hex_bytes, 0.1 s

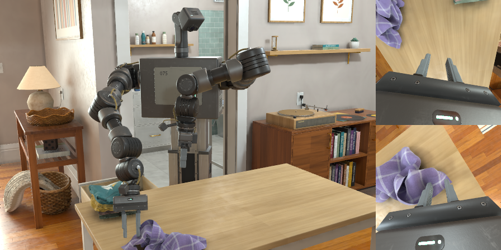R -190 603 1173, 6 87 -50, -99 0 -13, 30. L -25 433 1391, -9 100 -1, -4 0 100, 39. Base. Camera 1445, 0 21 98, 100 1 0

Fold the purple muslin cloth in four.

7E57F784A800800800BAA800800800800800800A5D800800800
